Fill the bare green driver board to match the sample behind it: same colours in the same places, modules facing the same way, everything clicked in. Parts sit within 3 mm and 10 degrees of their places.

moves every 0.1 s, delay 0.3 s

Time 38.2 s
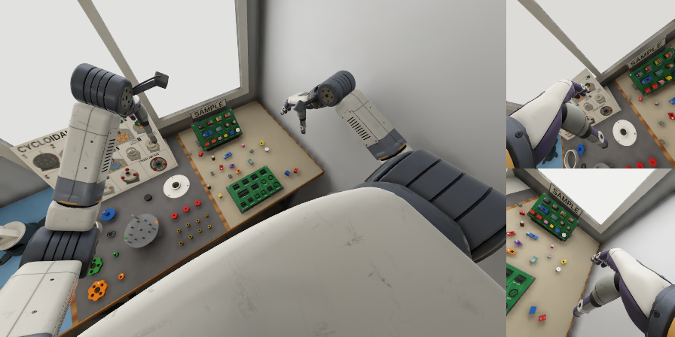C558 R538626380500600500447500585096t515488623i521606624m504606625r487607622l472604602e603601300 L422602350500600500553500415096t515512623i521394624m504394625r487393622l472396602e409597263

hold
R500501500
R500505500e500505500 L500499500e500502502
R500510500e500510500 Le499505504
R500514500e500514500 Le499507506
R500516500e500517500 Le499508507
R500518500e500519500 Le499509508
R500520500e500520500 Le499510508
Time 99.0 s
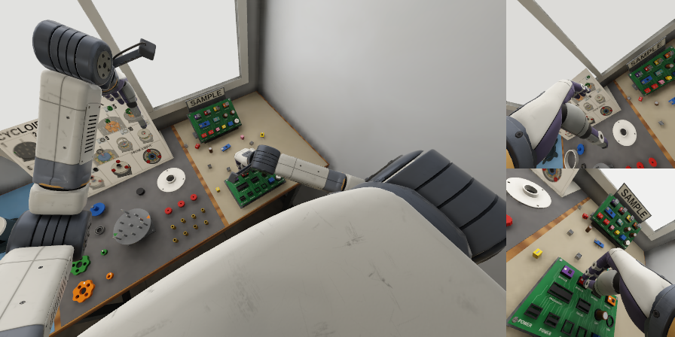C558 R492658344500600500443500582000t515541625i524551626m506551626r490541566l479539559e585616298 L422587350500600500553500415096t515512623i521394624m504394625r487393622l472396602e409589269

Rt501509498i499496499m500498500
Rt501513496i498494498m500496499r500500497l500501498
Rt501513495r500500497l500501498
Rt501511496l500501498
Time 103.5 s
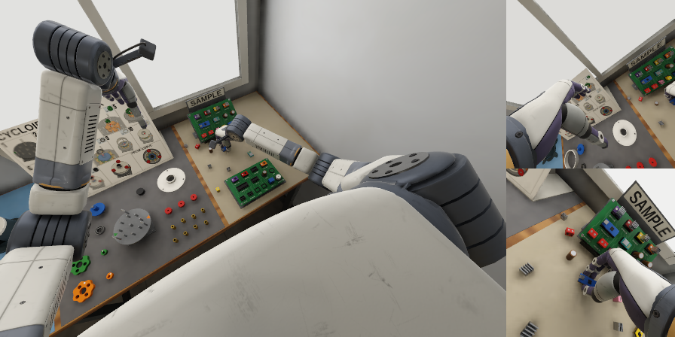C558 R470666381500600500437500578016t515529625i524559626m506561626r490540566l479539560e556615318 L422587350500600500553500415096t515512623i521394624m504394625r487393622l472396602e409589269

R501477498r500500497l501500497
R502468495t501507498l500500498
R506467486500501500500i499495498r500500497l500500498
R511472473500502500500
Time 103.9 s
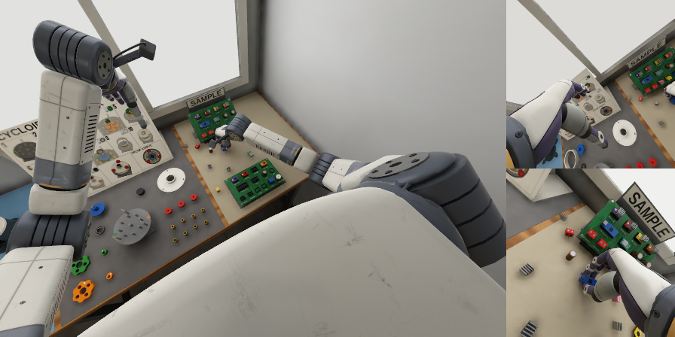C558 R470665380500600500437500578015t515532624i524561626m506563625r490540563l479539557e556615318 L422587350500600500553500415096t515512623i521394624m504394625r487393622l472396602e409589269

R516482460500503500500
R519491451500503500500r500501499l500501499
R522498446499504500500e531506475
R523501444499504500500
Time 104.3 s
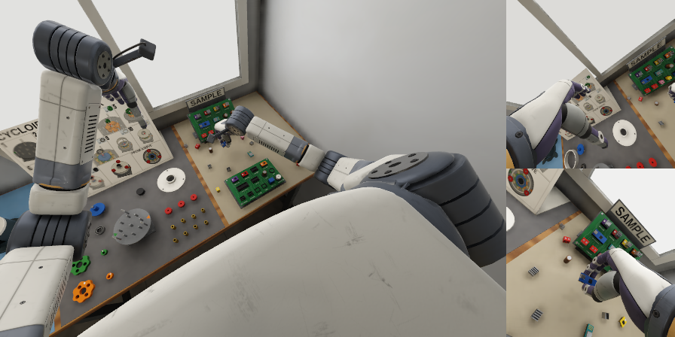C558 R472653375500600500438500578015t515531624i524560626m507562625r490540559l479539554e561614318 L422587350500600500553500415096t515512623i521394624m504394625r487393622l472396602e409589269

R523503445499504499500r499501499l500501499
R522506445500504499500
R520511450500503500500
R517517458499503500500
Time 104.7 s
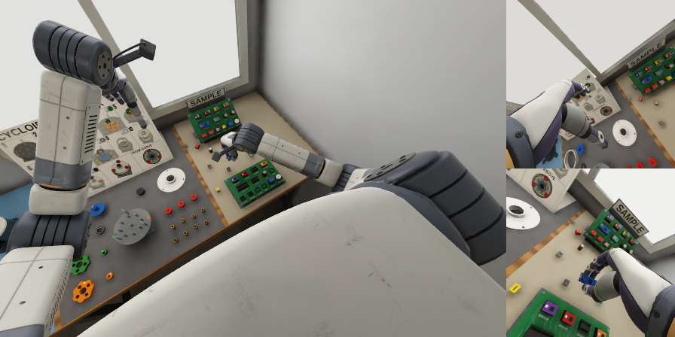C558 R480650355499600500442499582015t515531624i524560625m507562625r490541559l479540553e573617308 L422587350500600500553500415096t515512623i521394624m504394625r487393622l472396602e409589269

R511519471
R506518484
R502512494
hold
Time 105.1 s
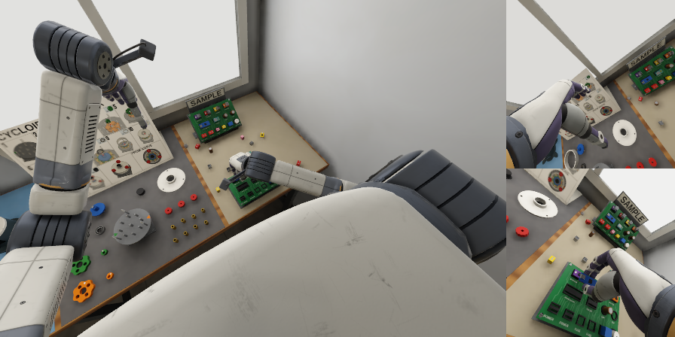C558 R488654335499600500446499584015t515531624i524560625m507562625r490542558l478541552e583619295 L422587350500600500553500415096t515512623i521394624m504394625r487393622l472396602e409589269

R500501500
hold
hold
R499502501500505500500
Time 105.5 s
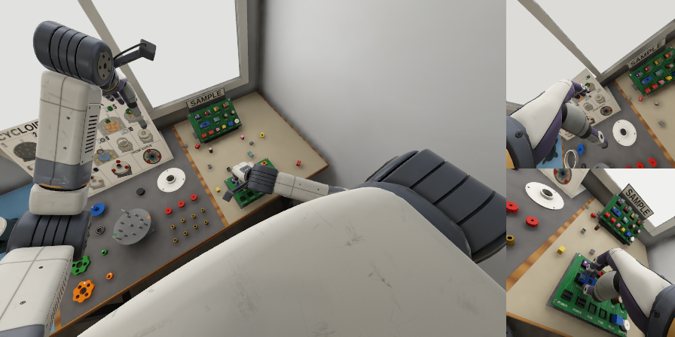C558 R490659330500600500447500585015t515531624i524560625m507562625r490542558l478541552e585619291 L422587350500600500553500415096t515512623i521394624m504394625r487393622l472396602e409589269

R499504501500509500500
R499504500500507500500
R500504500
R500503501
R500503500t502506499i500497500
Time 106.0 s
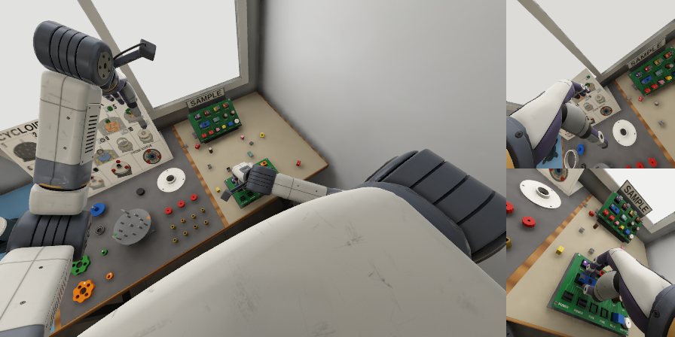C558 R490660331500600500450500587015t515531624i524560625m507562625r490542558l478541552e583620289 L422587350500600500553500415096t515512623i521394624m504394625r487393622l472396602e409589269

Rt501502500i500499500m500499500
Rt500499500i500501500m500501500
R500500500t499497500i500503500m500503500
Rt500497500i500503500m500504500
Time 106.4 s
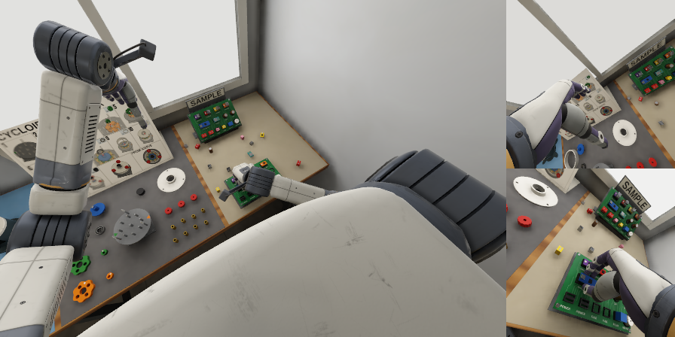C558 R490661331500600500454500589015t515531624i524561626m507562625r490542558l478541552e582621288 L422587350500600500553500415096t515512623i521394624m504394625r487393622l472396602e409589269

hold
Ri500503500m500501500r500499503l500500502
Rr500499504l500500503
R500499500l500500503
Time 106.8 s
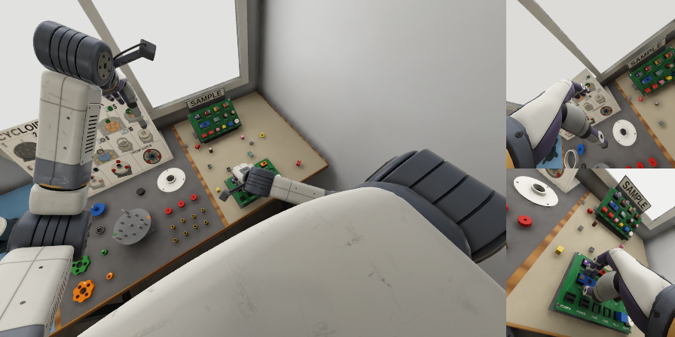C558 R490661331500600500454500589020t515529625i524563626m507564625r490542558l478541552e582621288 L422587350500600500553500415096t515512623i521394624m504394625r487393622l472396602e409589269

R500493500l501497504e501499505
R500487500r500500502l501498503
R500489500l501499503
Rr500500502
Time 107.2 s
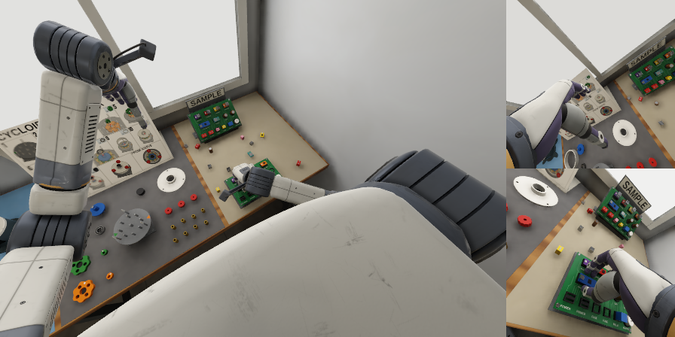C558 R490661331500600500454500589024t515527625i524566626m507566625r490541561l478541555e582621288 L422587350500600500553500415096t515512623i521394624m504394625r487393622l472396602e409589269

R500499500r500500502l500500502
Rr500500502
hold
Rt500506500i499493500m500495500r500500501
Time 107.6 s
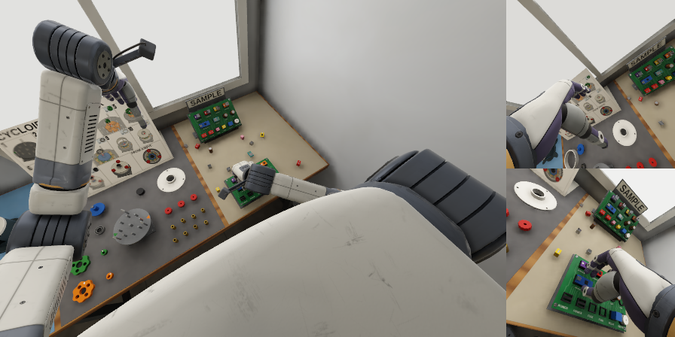C558 R490658331500600500454500589024t515527625i524566626m507566625r490541564l479539558e582621290 L422587350500600500553500415096t515512623i521394624m504394625r487393622l472396602e409589269

hold
Rt500506500i500492499m500494500
Rt500505500i500492499m500494500
Rt500505500m500494500
Rt500505500i500495500m500494500
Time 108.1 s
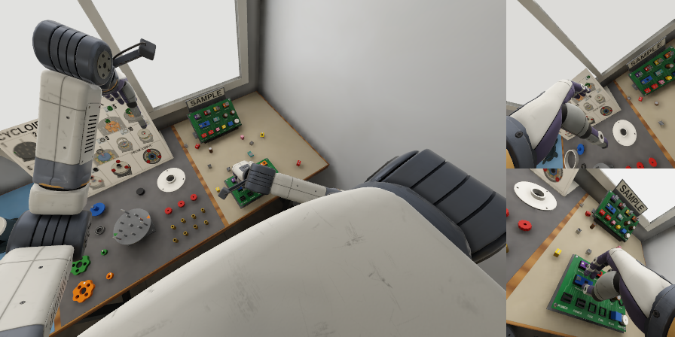C558 R490657331500600500454500589015t515531625i524561626m507563626r490541566l478539560e582621290 L422587350500600500553500415096t515512623i521394624m504394625r487393622l472396602e409589269

Rt500506500i500496500m500494500
Rt500506500m500495500
R500502500t500505498i499497499m500497498l501500499
R501506499t501509497i499495499m499496498r500500498l501500498
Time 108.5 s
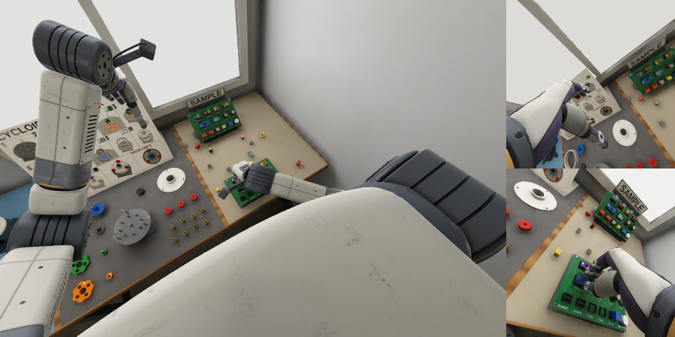C558 R490657331500600500454500589001t515538625i524553626m507555626r490540566l478539560e582621290 L422587350500600500553500415096t515512623i521394624m504394625r487393622l472396602e409589269

R501511499t501507497i499496499r500500497l501500497
R501516500t500504499i499497499
R500517500m500498500r500500497l500500498
R501516499t501509497i499498499m500497499l500501498
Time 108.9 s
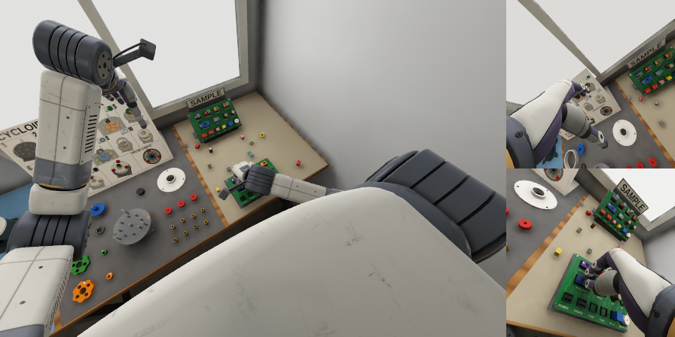C558 R490659331500600500454500589000t515542624i524550626m506551625r490540565l479539559e582621289 L422587350500600500553500415096t515512623i521394624m504394625r487393622l472396602e409589269

Rt502513495i499496498m500496498r500500497l500501498
Ri499497498r500500497l501501498
Rt503514495m500496498l501501498
R502514499i499497498r500501497l500501498
